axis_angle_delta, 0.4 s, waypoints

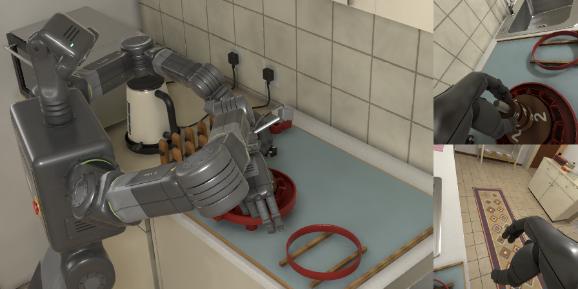R 329 -343 276, 26 -11 -96, -39 -92 0, 59, tips 15 10 125, 23 84 125, 6 83 126, -10 40 66, -22 39 59. L 450 21 181, -4 -8 -100, -88 48 0, 30, tips 16 -24 124, 24 -68 125, 6 -69 125, -10 -42 56, -22 -41 51. Base. Camera -188 -1380 1186, 31 79 -53, 91 -40 -7

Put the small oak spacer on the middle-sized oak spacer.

right position: 0.0 0.0 0.0; thumb: 0.0 0.0 0.0; middle: 0.0 0.0 0.0; ring: 0.0 0.0 0.0; little: 0.1 0.0 0.0
left position: 0.0 0.0 0.0; gripper: 3.4; thumb: 0.0 0.1 0.0; index: 0.0 -0.2 0.0; middle: 0.0 -0.2 0.0; ring: 0.0 0.0 0.0; little: 0.0 0.0 0.0
base: 0.0 0.0 0.0
